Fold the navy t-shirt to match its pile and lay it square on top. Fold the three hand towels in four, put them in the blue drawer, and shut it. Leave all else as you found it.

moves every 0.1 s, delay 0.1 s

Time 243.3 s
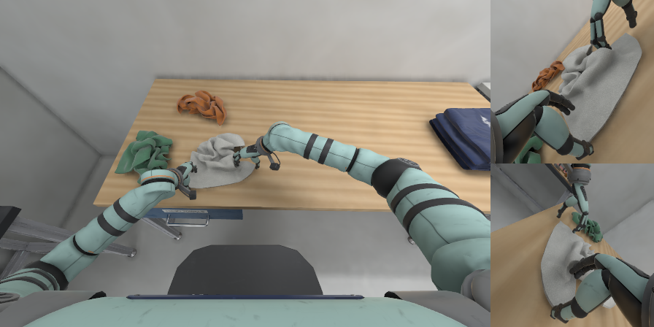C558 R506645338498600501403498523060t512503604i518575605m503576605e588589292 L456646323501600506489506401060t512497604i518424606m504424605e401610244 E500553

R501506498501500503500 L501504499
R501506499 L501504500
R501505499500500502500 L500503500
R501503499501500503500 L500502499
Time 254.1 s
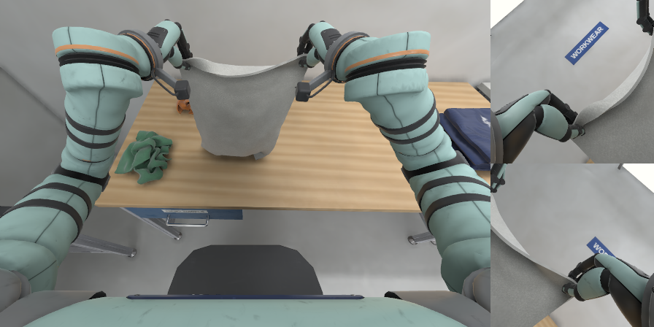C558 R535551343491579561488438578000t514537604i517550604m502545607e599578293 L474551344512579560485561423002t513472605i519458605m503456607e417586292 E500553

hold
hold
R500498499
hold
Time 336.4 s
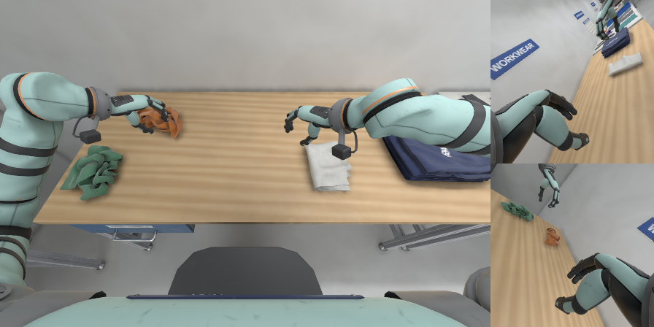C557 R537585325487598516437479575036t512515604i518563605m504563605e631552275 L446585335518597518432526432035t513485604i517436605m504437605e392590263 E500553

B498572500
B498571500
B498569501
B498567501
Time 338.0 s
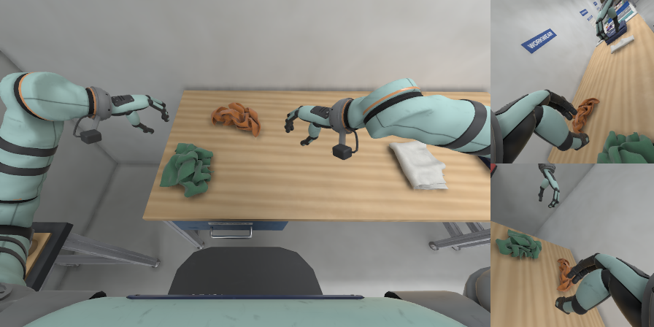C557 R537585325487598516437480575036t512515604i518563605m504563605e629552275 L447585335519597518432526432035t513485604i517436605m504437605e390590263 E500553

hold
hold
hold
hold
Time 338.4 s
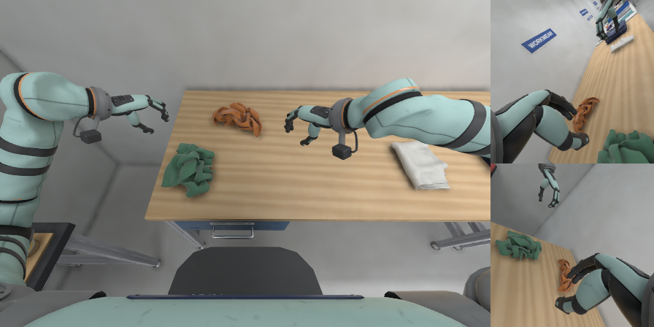C557 R537585325487598516437479575036t512515604i518563605m504563605e627552275 L446585335518597518432526432035t513485604i517436605m504437605e388590263 E500553

hold
hold
hold
hold
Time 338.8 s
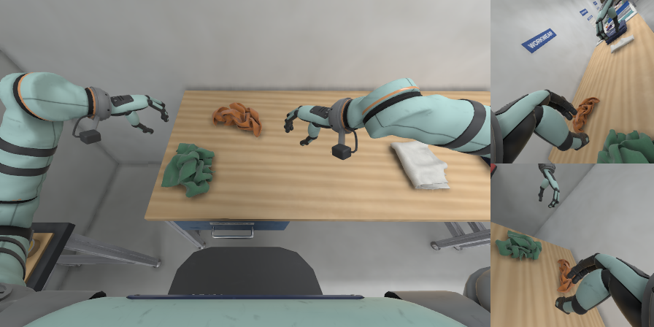C557 R537585325487598516437479575036t512515604i518563605m504563605e627552275 L446585335518597518432526432035t513485604i517436605m504437605e388590263 E500553

hold
hold
L503497498502502499500
L509495497505506498500e502503499
L515493496509511496500e502504499
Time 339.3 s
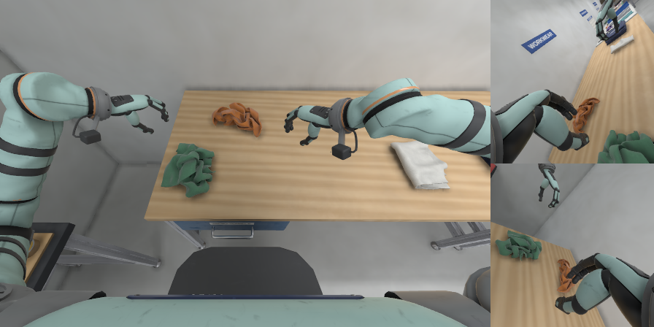C557 R537585325487598516437479575036t512515604i518563605m504563605e627552275 L447584334519596519431527433035t513485604i517436605m504437605e388591263 E500553

L521489494513515493500e503507497
L525485493516517490500e505509497
L528478491520517487500e506511495
L529472489525517483500e507513494
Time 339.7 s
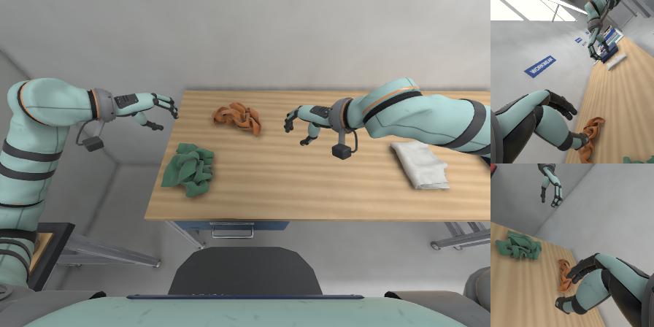C557 R537585325487598516437479575036t512515604i518563605m504563605e627552275 L456580333533589531423545455035t513485604i517436605m504437605e390593262 E500553

L527464489528514478500e509515493
L522456489530509474500e510516492
L512451491530502470500e512517490
L499450496527494467500e513518489
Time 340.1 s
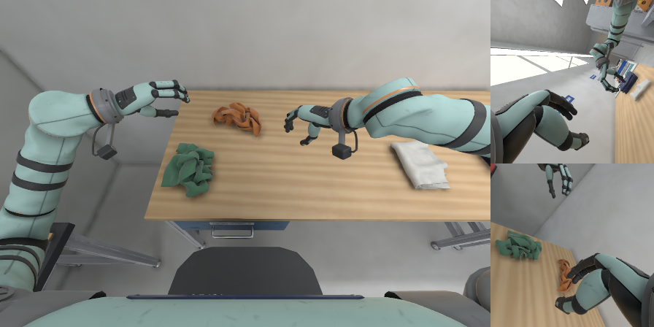C557 R537585325487598516437479575036t512515604i518563605m504563605e627552275 L468564329564557552436577495035t513484604i517437605m504437605e393598259 E500553

L485452502522485466500e515519489
L471461510515477467500e517520488
L460477517505471470500e518520487
L454497523494467474500e519520486
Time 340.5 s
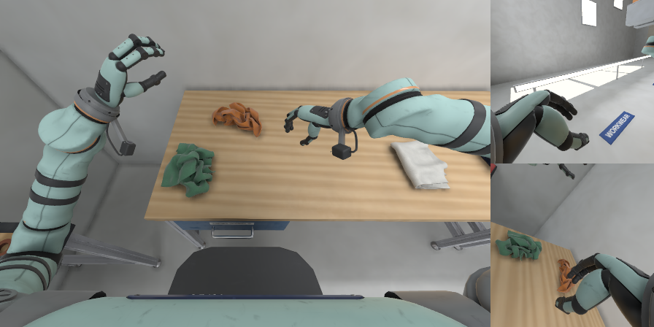C557 R537585325487598516437479575036t512515604i518563605m504563605e627552275 L463542331565503576477596516035t513484604i517437605m504437605e397605253 E500553

L453519527484466481500e519519486
L456541527473467488500e519517486
L462560523465472494500e518515487
L470574517460479498500e517513489
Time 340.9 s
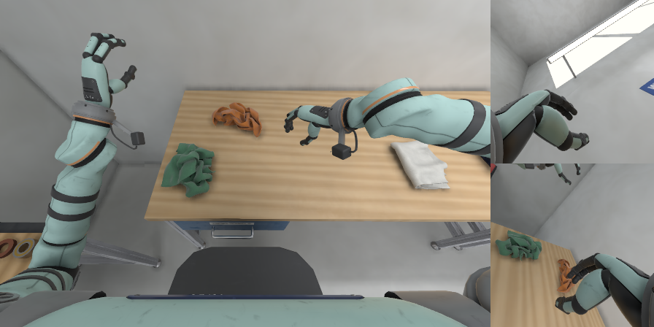C557 R537585325487598516437479575036t512515604i518563605m504563605e627552275 L441550344522509597504599490035t513484604i517437605m504437605e404612247 E500553

L478582509457486501500e515511492
L484582500456492502500e514508495
L489578492458496502500e513507497
L493569485461500502500e511505499
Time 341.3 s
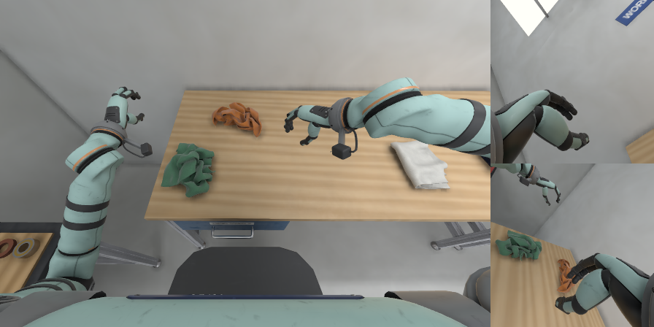C557 R537585325487598516437479575036t512515604i518563605m504563605e627552275 L430586348501565576512575435035t513484604i517437605m504437605e411617243 E500553

L496559481465502502500e510504501
L498550479469504502500e509504502
L500540479474505501500e507503502
L500530481479505501500e506502502
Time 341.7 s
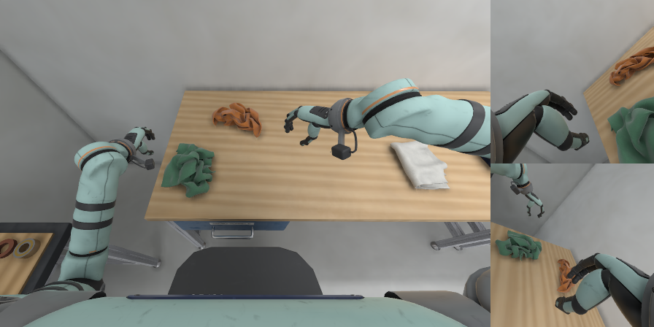C556 R537585325487598516437479575036t512515604i518563605m504563605e627552275 L428616339500594533507533406035t513484604i517437605m504437605e415620242 E500553

L500521484484505501500e505502502
L501514488489504500500e503502502
L501507493494502500500
hold
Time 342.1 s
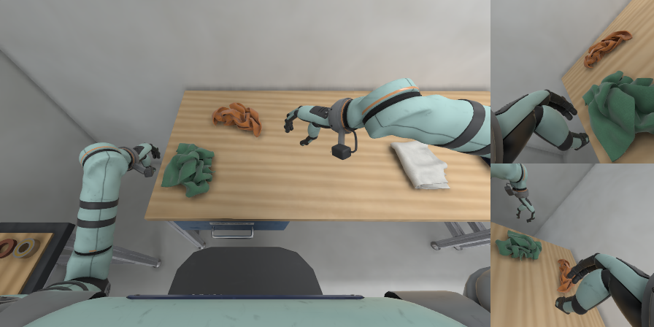C557 R537585325487598516437479575036t512515604i518563605m504563605e627552275 L428627332500600509500509400035t513484604i517437605m504437605e417620242 E500553

hold
L500505498t500503500i500497500m500497500
L500513498t500509500i500492500m500492500
L500520498t500510500i500491500m500491500
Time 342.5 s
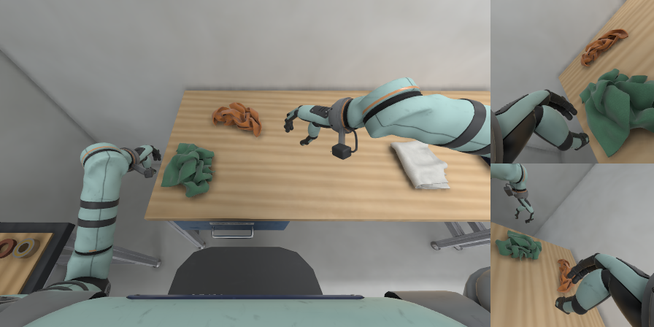C557 R537585325487598516437479575036t512515604i518563605m504563605e627552275 L428628331500600507499507400036t513485604i518436605m504436605e417621241 E500553

L501526497
L501529497
L501529498
L500529498
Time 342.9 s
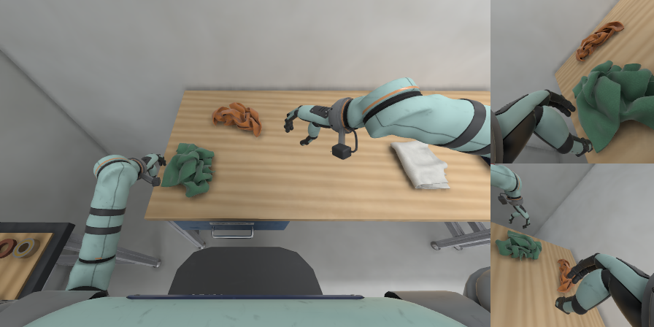C557 R537585325487598516437479575036t512515604i518563605m504563605e627552275 L429640330500600507500507400054t513494604i518428605m504427605e418622236 E500553

L500527499
L500522499
L500515499
L500507499
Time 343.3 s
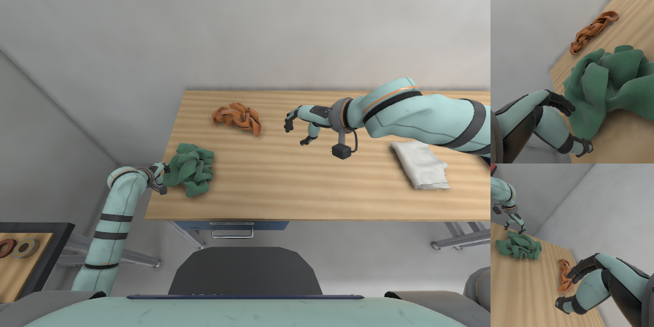C557 R537585325487598516437479575036t512515604i518563605m504563605e627552275 L429652330500600507500507400055t513495604i518427605m504427605e420622232 E500553

L500501499
hold
hold
L500501499
L500504499
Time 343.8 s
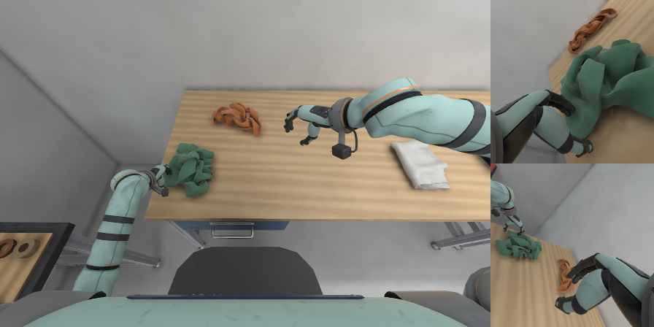C557 R537585325487598516437479575036t512515604i518563605m504563605e627552275 L429654330500600507500507400055t513495604i518427605m504427605e420622232 E500553

L500504499
L500504499
hold
hold
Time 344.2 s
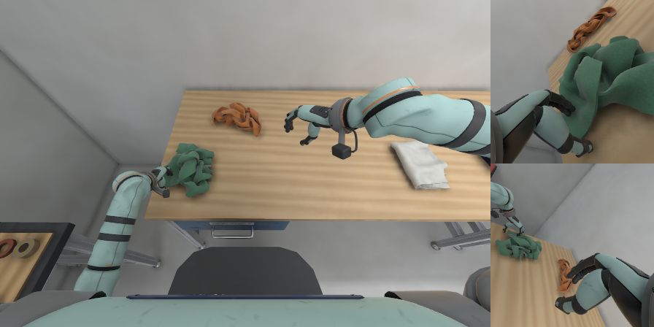C557 R537585325487598516437479575036t512515604i518563605m504563605e627552275 L429656330500600507500507400055t513495604i518427605m504427605e420622231 E500553

hold
Lt500494500i500505500m500505500
hold
Li500505500m500505500
Lt500495500i500505500m500505500
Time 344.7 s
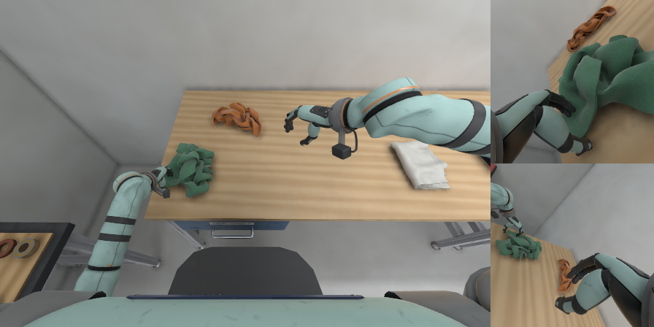C557 R537585325487598516437479575036t512515604i518563605m504563605e627552275 L429657330500600507500507400048t513491605i518431605m504430605e420622231 E500553

Lt500496500i500505500m500505500
Lt500496500i500505500m500505500
Lt500496500i500505500m500505500
Lt500496500i500505500m500505500
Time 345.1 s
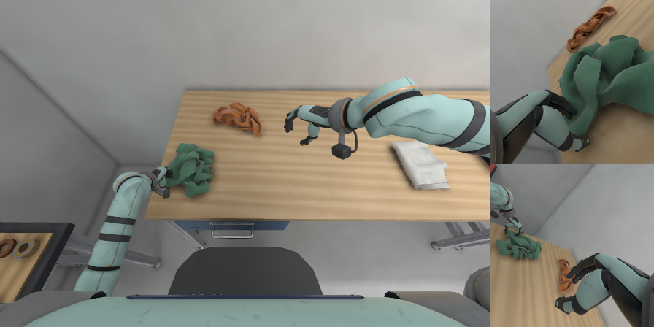C557 R537585325487598516437479575036t512515604i518563605m504563605e627552275 L429657330500600507500507400038t513486605i517436605m504436605e420622231 E500553

Lt500496500i500505500m500505500
Lt500496500i500505500m500506500
Lt500496500i500505500m500506500
Lt500496500i500505500m500506500
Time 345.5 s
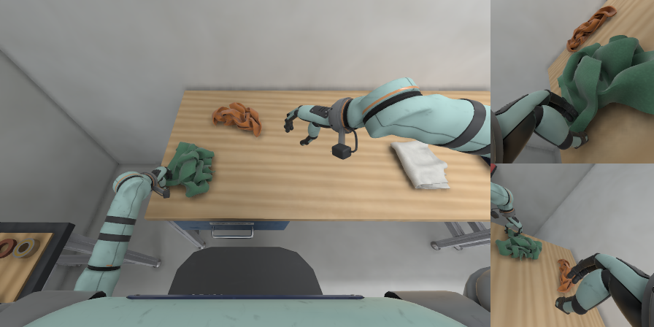C557 R537585325487598516437479575036t512515604i518563605m504563605e627552275 L429657330500600507500507400028t513482605i517442605m504441606e420622231 E500553

Lt500495500i500505500m500506500
Lt500495500i500505500m500506500
Lt500495500i500506500m500506500
Lt500495500i500506500m500506500
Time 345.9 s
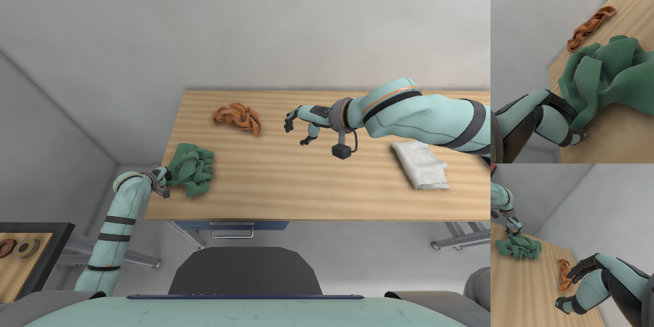C557 R537585325487598516437479575036t512515604i518563605m504563605e627552275 L429657330500600507500507400017t513477605i517447606m504448606e420622231 E500553

Lt500495500i500506500m500506500
Lt500495500i500506500m500506500
Lt500494499i500507499m500507499
Lt500493499i500507498m500507499
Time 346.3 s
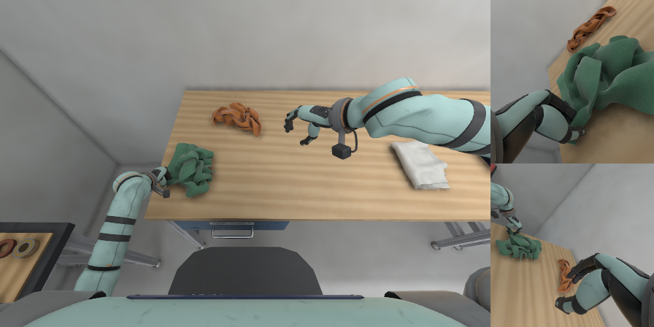C557 R537585325487598516437479575036t512515604i518563605m504563605e627552276 L429656330500600507500507400007t513473605i518453606m504454606e420622232 E500553

L499500499t500495499i500507498m500507499
Lt500493498i500505498m500503498
Lt500488497i499508498m500504498
Lt501485496i499509497m501504497
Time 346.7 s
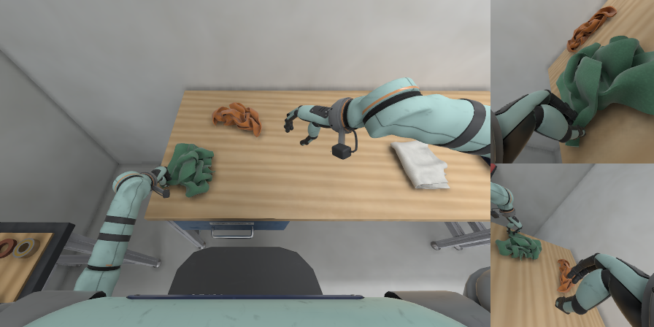C557 R537585325487598516437479575036t512515604i518563605m504563605e627552276 L429656330500600507500507400004t513473605i518456606m503458606e420622232 E500553

hold
hold
Lm500505498
hold
Lt500485496
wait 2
Li498509496
Lm500506497
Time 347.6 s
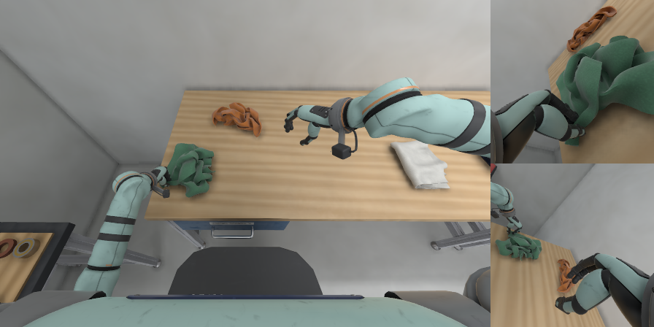C556 R537585325487598516437479575036t512515604i518563605m504563605e627552276 L429656330500600507500507400002t513472606i518457606m504458606e420622232 E500553

hold
Lt501485495
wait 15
R501499499t500494500i500506500m500506500 L500491500t502482494i500512496
R503499499t500489500i500511500m500512500 L501480502501500500500t502481494m501507497
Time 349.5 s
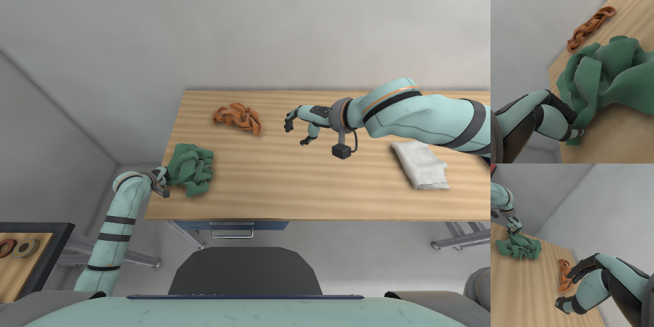C557 R537585325487598516437479575036t512515604i518563605m504563605e627552276 L429656330500600507500507400002t512472605i517457606m503458606e420622232 E500553

R505498498t500484500i500516500m500516500 L502468503503500500500i500512495
R506499498501500500500 L504459504504500499500
R507501497501500501500i500507500m500507500 L506456505505502498500
R509502497502500502500 L508457506506503497500t500480493i496512495m501508496
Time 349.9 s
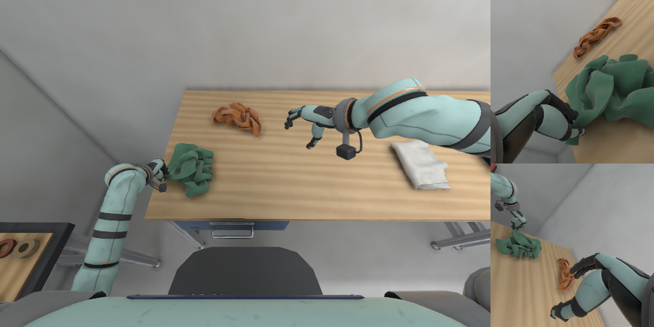C557 R539585325487598516437479574064t512501605i518578605m503578605e629551273 L430644332501599511500511401001t514472606i520458606m503458606e420622234 E500553

R509504497502500502500 L511458508506503496500
R509507496502501502500 L512459508505503496500
R509508496 L513459508505503496500
R509508496502500501500 L514460508506503496500e504497522
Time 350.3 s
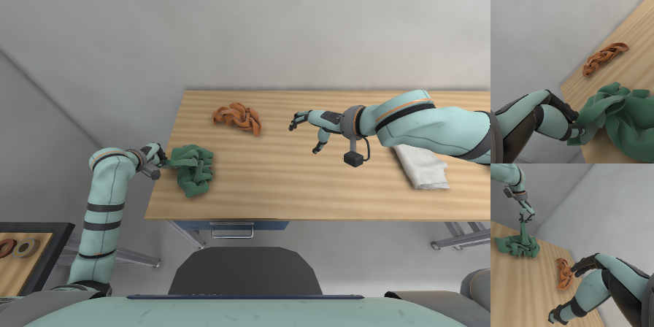C557 R543587324484597519438475574070t512498604i518581605m503580606e632551267 L435625336507598519496519402001t514472606i520458605m502459606e418621241 E500553

R509509495502500502500 L515460508506503496500
R508510495502500502500 L515459508506503496500
R508510496502500501500 L515459507506503496500
R507509496502500501500 L515460507506503496500
